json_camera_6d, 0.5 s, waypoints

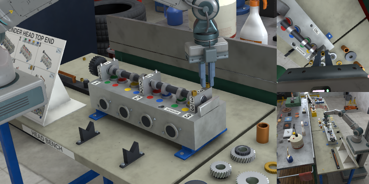R 196 -29 1245, 9 90 43, 98 -14 10, 12. Base. Camera 712, -9 -90 -43
{"arm": {"position": [0.196, -0.029, 1.245], "rotation": [-0.151, -0.411, 0.899, 0.985, -0.143, 0.100], "gripper": 0.012}, "base": [0.000, 0.000, 0.000]}

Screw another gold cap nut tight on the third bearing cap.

{"arm": {"position": [0.196, -0.031, 1.245], "rotation": [0.829, -0.305, 0.469, 0.552, 0.315, -0.772], "gripper": 0.008}, "base": [0.000, 0.000, 0.000]}
